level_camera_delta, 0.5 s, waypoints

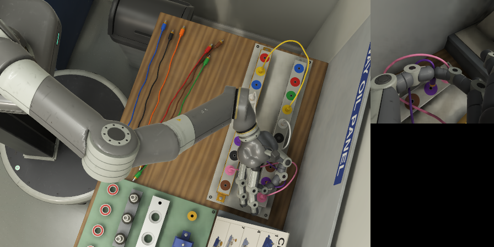R 253 1328 130, 44 56 -70, -82 -7 -57, 0, tips 0 -9 158, 30 94 176, 0 11 161, -30 95 176. Base. Camera 1408, 0 97 23, 100 0 0

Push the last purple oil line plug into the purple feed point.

R500500500500500500500t500509494i500500500m500484490r500500500 B500500500
